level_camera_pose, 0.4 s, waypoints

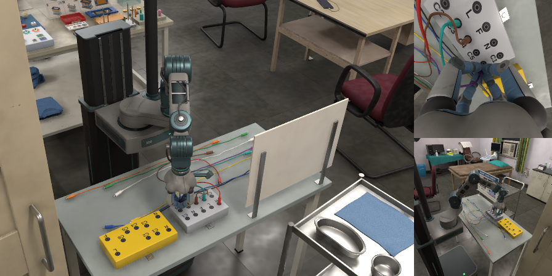R -37 1211 1242, -1 100 7, -65 5 -76, 5, tips 0 -16 155, 10 0 156, 0 8 155, -13 0 156. Base. Camera 1289, 3 60 80, 100 -5 0
R491803560499600507435505424005t500500500i500500500m500500500r500500500 B500500500

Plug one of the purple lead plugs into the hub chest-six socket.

R491806559499600506435505424000t500524485i462500469m500465471r535499473
